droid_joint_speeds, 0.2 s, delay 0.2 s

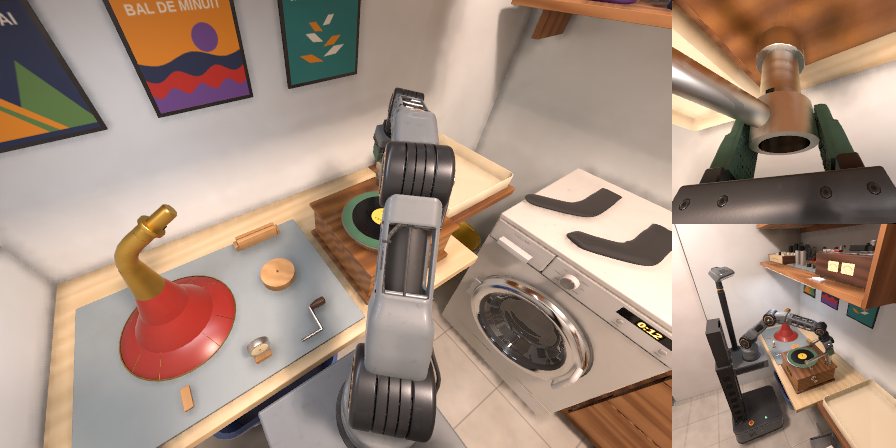R joints 41 39 64 8 55 -28, 555 -394 264, 37 -16 -91, 28 96 -5, 56. Torso joints 535. Base. Camera 9 124 714, 59 -36 -72, -52 -85 0

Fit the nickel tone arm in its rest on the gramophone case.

[0.03, 0.10, -0.13, 0.10, 0.17, -0.04, 0.51, 0.000, 0.000, 0.000, 0.00]
